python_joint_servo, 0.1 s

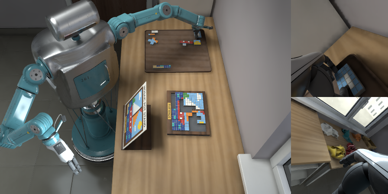R joints 47 56 -13 124 56 -101 36, 474 -329 230, 0 0 -100, 100 0 0, 96, tips 15 -12 123, 21 106 124, 4 106 125. L joints 17 88 -59 40 87 -60 104, 123 844 9, 0 0 -100, 78 -63 0, 25, tips 17 -19 107, 16 -74 107, 7 -44 73. Torso joints 290. Base. Camera 1015 -354 1299, -45 36 -82, 65 76 -2
right.servo_j([0.826, 0.973, -0.226, 2.172, 0.979, -1.770, 0.622])
right.gripper.move(0.096)
right.move_thumb(0.015, -0.012, 0.123)
right.move_index(0.021, 0.106, 0.124)
right.move_middle(0.004, 0.106, 0.125)
left.servo_j([0.294, 1.530, -1.023, 0.707, 1.522, -1.045, 1.823])
left.gripper.move(0.025)
left.move_thumb(0.017, -0.019, 0.107)
left.move_index(0.016, -0.074, 0.107)
left.move_middle(0.007, -0.044, 0.073)
torso.move(0.290)
base.move(0.000, 0.000, 0.000)

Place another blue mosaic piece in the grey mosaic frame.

left.servo_j([0.293, 1.534, -1.024, 0.711, 1.525, -1.045, 1.824])
left.gripper.move(0.010)
left.move_thumb(0.017, -0.031, 0.104)
left.move_index(0.018, -0.061, 0.103)
left.move_middle(0.007, -0.044, 0.070)
